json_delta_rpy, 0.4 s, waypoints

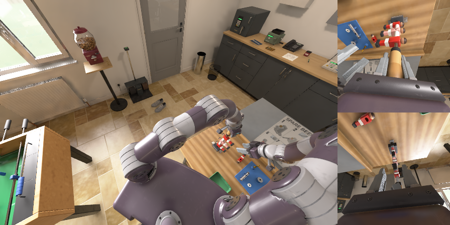R 443 -262 243, 27 42 -86, -83 56 1, 46. L 510 -182 258, 20 -28 -94, 81 59 0, 31. Base. Camera 11 30 959, 53 27 -80, 44 -90 0

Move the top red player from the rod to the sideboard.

{"right": {"position": {"x": 0.5, "y": 2.3, "z": 0.2}}, "left": {"position": {"x": 0.6, "y": 7.4, "z": 44.1}, "rotation": {"roll": 0.0, "pitch": 0.1, "yaw": 0.0}, "grip": 0.23}}
